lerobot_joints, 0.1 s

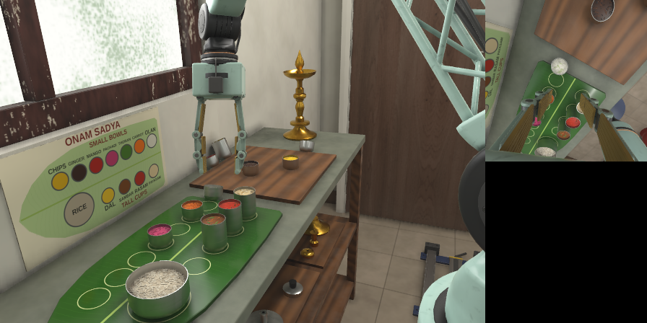R joints 33 34 107 13 51 27, 621 -316 124, -7 25 -97, -94 -35 -3, 74. Torso joints 27. Base. Camera 147 457 456, 44 -83 -34, -89 -45 -5
{"j1.pos": 33.1, "j2.pos": 34.0, "j3.pos": 107.0, "j4.pos": 12.7, "j5.pos": 50.9, "j6.pos": 27.0, "grip.pos": 42, "t1.pos": 26.7, "forward.pos": 0.0, "left.pos": 0.0, "turn_left.pos": 0.0}

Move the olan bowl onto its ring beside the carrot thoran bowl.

{"j1.pos": 35.3, "j2.pos": 37.6, "j3.pos": 100.6, "j4.pos": 14.8, "j5.pos": 54.1, "j6.pos": 27.7, "grip.pos": 42, "t1.pos": 26.7, "forward.pos": 0.0, "left.pos": 0.0, "turn_left.pos": 0.0}
